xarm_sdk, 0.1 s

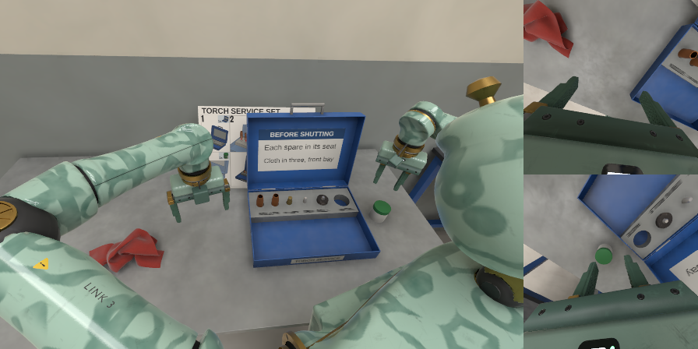R 416 -307 191, 0 -1 -100, 77 64 -1, 47. L 490 226 189, 0 0 -100, 0 -100 0, 110. Base. Camera 83 252 688, 66 -30 -69, -37 -93 5
right.set_servo_cartesian([415.9, -307.3, 190.6, -179.7, 0.2, 129.8])
right.set_gripper_position(366)
left.set_servo_cartesian([490.3, 225.6, 189.4, -180.0, 0.0, 0.1])
left.set_gripper_position(850)
base.move(0.0, 0.0, 0.0)

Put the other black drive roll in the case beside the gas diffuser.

right.set_servo_cartesian([416.5, -306.9, 190.2, -179.6, 0.2, 129.9])
left.set_servo_cartesian([490.7, 225.8, 189.2, -180.0, 0.0, 0.1])
base.move(7.2, 35.1, -7.0)
